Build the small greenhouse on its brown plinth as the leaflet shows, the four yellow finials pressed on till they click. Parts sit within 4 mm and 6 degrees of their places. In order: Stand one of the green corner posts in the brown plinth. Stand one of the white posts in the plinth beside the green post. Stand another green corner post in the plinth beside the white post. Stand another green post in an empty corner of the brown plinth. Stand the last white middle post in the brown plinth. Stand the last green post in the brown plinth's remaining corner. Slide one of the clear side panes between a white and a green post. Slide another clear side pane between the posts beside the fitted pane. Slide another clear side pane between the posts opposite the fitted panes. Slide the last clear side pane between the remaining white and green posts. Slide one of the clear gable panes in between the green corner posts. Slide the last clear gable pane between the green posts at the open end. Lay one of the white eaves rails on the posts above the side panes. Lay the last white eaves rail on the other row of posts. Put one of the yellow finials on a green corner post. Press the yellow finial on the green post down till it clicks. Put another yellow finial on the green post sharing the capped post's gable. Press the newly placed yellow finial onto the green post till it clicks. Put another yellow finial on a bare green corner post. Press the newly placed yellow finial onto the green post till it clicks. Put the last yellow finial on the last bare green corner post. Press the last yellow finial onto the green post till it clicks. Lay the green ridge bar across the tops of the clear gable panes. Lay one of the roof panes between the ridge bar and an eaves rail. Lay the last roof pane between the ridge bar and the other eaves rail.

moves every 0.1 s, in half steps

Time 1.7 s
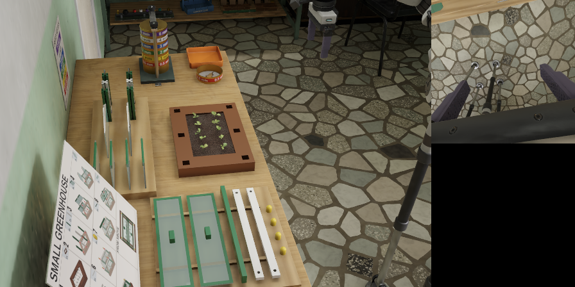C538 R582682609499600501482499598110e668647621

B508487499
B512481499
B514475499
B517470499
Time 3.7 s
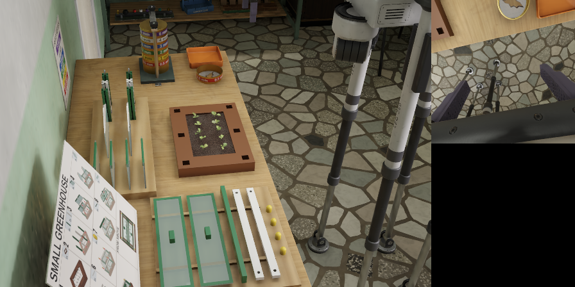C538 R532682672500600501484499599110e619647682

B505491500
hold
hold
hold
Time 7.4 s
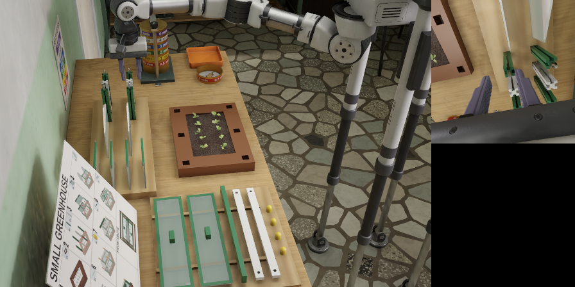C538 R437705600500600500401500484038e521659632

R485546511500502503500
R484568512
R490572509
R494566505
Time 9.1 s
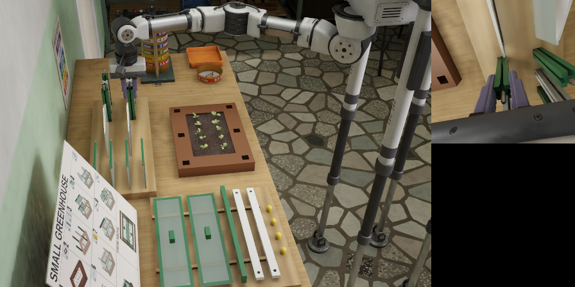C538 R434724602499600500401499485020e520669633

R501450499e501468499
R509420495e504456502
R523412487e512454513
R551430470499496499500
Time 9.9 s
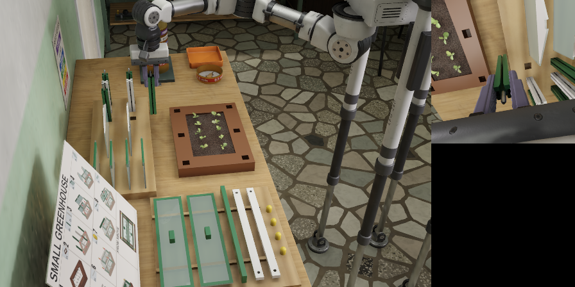C538 R456706589498600499402498482020e527659644

R602500439
R602500439
R602500439e512492516
R600500438e508488509
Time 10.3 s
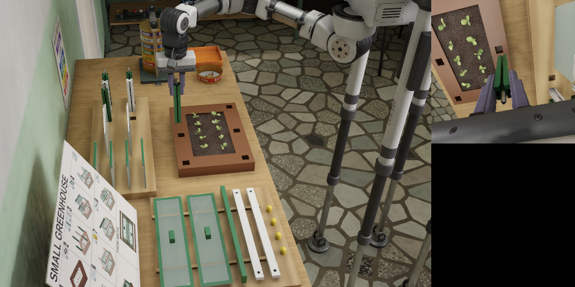C538 R476706577499600499402498482020e530658649

R600500438e505492506
R600502438e500498500
R602500439e496494493
R600500438e492490486
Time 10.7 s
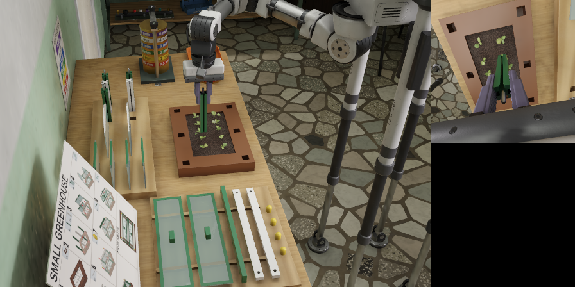C538 R497706565499600499402498482020e531657650

R599500439e488488478
R599500439e484488471
R600500440e482486465
R596504442e479488460
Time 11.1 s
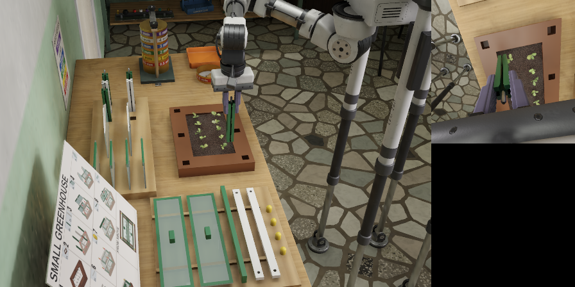C538 R517706553499600499402498482020e528654644

R587510447e479490460
R558526466
R526538484
R504530496
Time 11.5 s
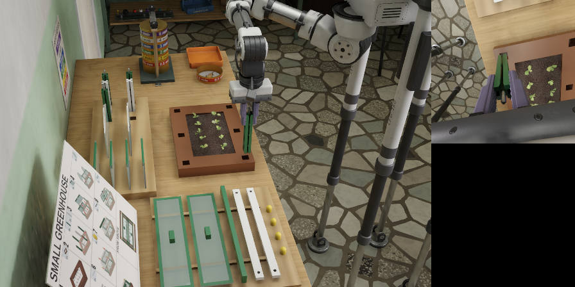C538 R527711547499600499402499482020e525654638

R500512500
hold
hold
hold
R497510503503504500500
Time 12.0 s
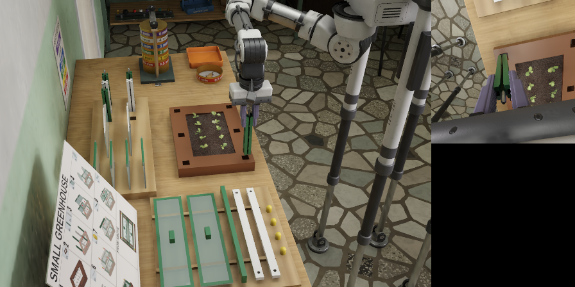C538 R527712547499600498402499482020e524655638

R496520504503506500500
R497522503
R499518501
R499516501
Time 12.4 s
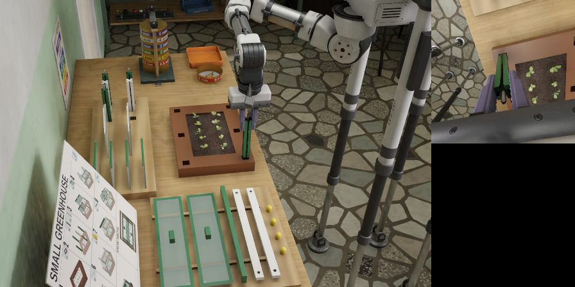C538 R526716547499600500401499485020e524656638

R500518500
R500522500
R500528500500500497500
R501530501e499508499
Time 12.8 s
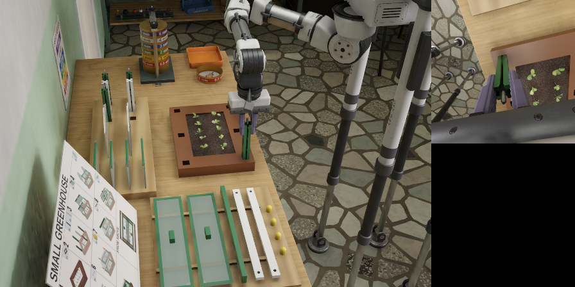C538 R526720547499600500401499485020e523659638

R501528501e499508499
R503516500
hold
hold
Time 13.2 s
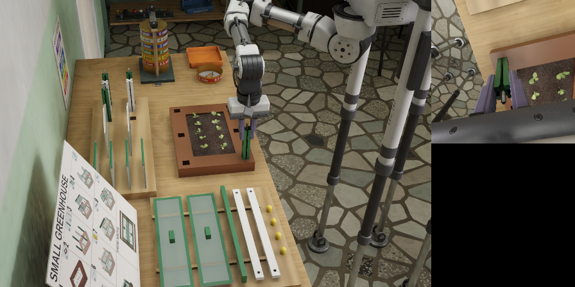C538 R526724547499600500401499485020e523660638

R501500501500500497514
hold
hold
hold
hold
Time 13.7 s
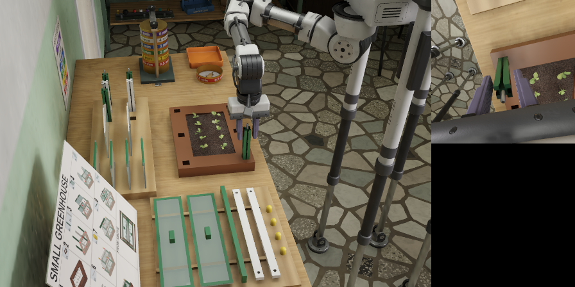C538 R526724548500600500401500485034e523660638

hold
R499496499
R499476499
R499450499
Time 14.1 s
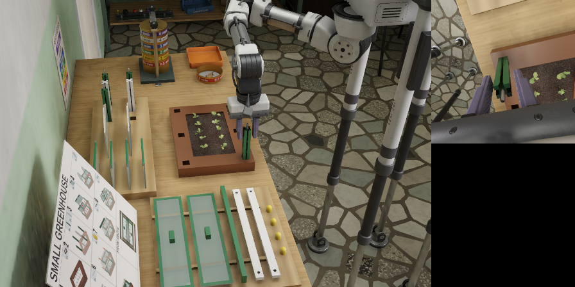C538 R526722547501600500401501485034e523660638

R494418503
R485404511501500501504e515452511
R456426532500500503500e524464529
R426460555501500504500
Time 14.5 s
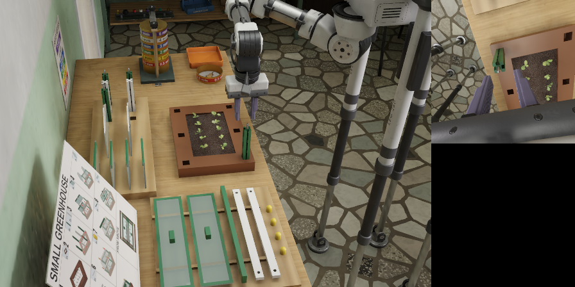C538 R522706550499600500401499485034e526652640

R405488568
R402502571
R402508571e521518538
R404508570500500500500e519510529
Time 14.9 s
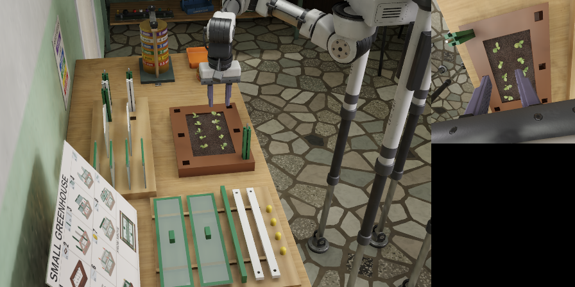C538 R506705562499600500401499485038e531655650

R401506570
R401506570
R402508571
R404508570e501508504
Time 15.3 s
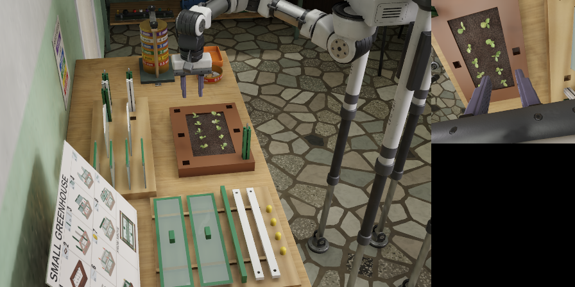C538 R483706578499600500401499485038e533658653

R404506570e497502497
R401506570e491506490
R401506570e488506484
R402506568
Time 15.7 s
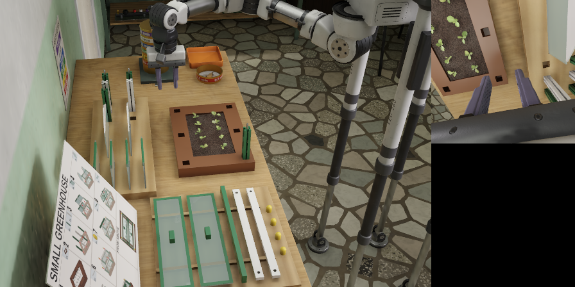C538 R463707592499600500401499485038e531660651

R402506568
R402506568
R404508567
R408506563e467500441
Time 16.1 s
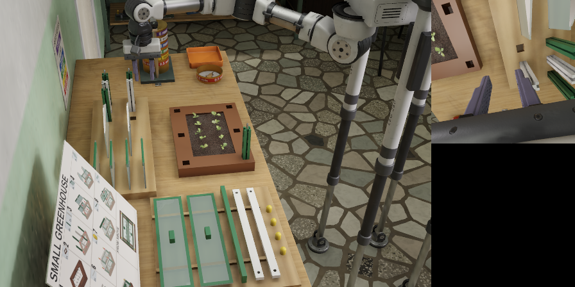C538 R444709606500600500401500485038e526662644

R424504551
R446500536
R471502516
R487500504
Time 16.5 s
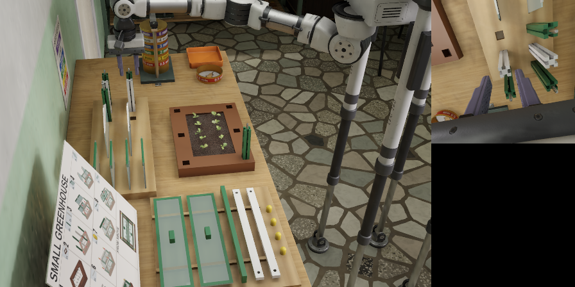C538 R433709614499600500401499485038e521662633

hold
hold
hold
R500500500
R500510500
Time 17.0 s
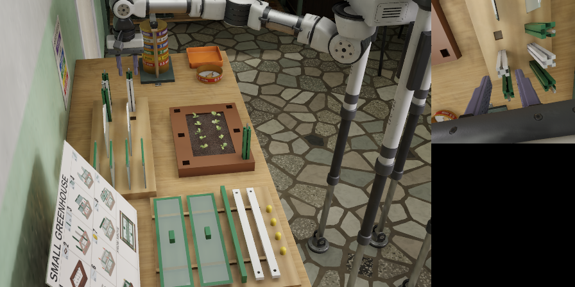C538 R432709614499600500401499485038e521662633

R500526500
R500544500500498500500
R500554500
R501556499
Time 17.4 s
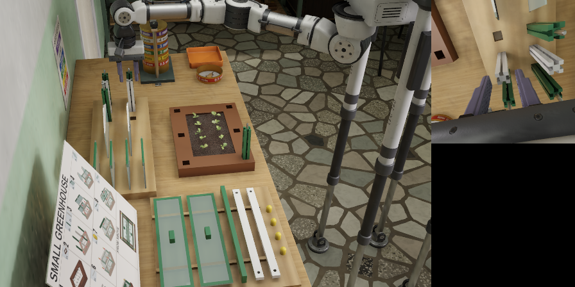C538 R432717614499600500401499484038e521666634

R500548500
R500534500
hold
hold
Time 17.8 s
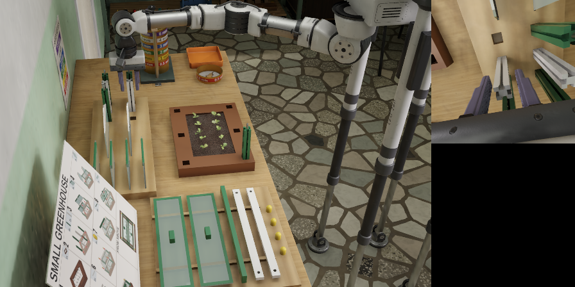C538 R432724614499600500401499484038e521670635

hold
R500500500500500500462
hold
hold
hold
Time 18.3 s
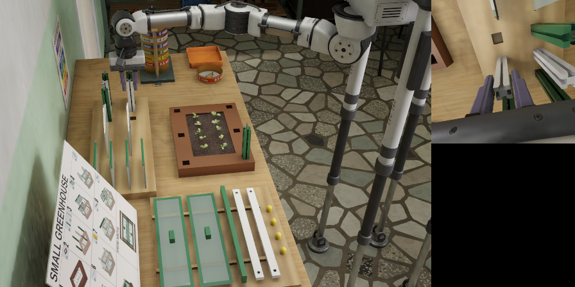C538 R432724614499600501401499484020e521670635

hold
hold
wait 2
R500476500e503484500
R503452500e504470502
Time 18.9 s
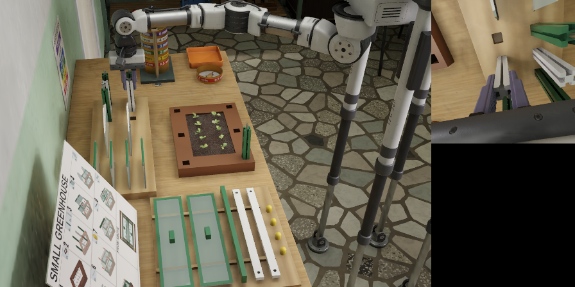C538 R432721614499600500401499484020e521669635

R509422498e507458505
R521414494e515456516
R552430479500498500500e532464549
R585462468500496500500e546476577
